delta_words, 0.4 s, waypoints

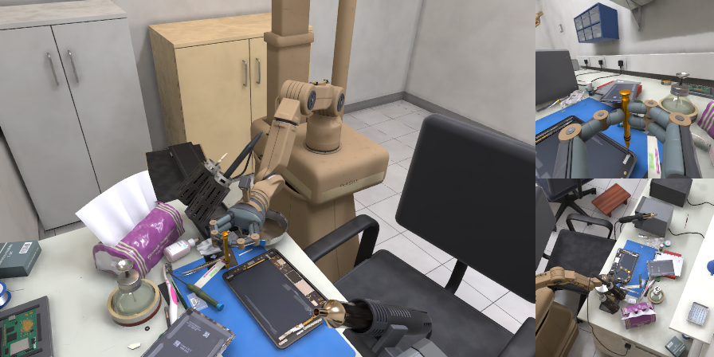R -77 493 516, -36 -1 -93, -93 0 36, 2, tips 0 -7 107, 10 10 110, -10 9 110. Camera 1337, 0 55 83, 100 0 0

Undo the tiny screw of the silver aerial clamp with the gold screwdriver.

R left 1 up 5 near 2 cw 15 close 2t500515483i500489495m500488494
